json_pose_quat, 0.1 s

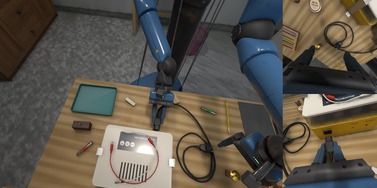R 450 149 52, 68 30 -67, 41 -91 0, 26. L 479 410 173, 3 1 -100, -54 -84 -2, 94. Base. Camera 666 175 628, -43 -23 -87, -53 85 4
{"right": {"position": [0.450, 0.149, 0.052], "rotation": [0.086, -0.893, -0.189, -0.398], "gripper": 0.026}, "left": {"position": [0.479, 0.410, 0.173], "rotation": [0.008, -0.959, 0.284, -0.016], "gripper": 0.094}, "base": [0.000, 0.000, 0.000]}

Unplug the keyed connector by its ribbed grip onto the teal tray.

{"right": {"position": [0.447, 0.147, 0.053], "gripper": 0.001}, "left": {"position": [0.479, 0.409, 0.174]}}
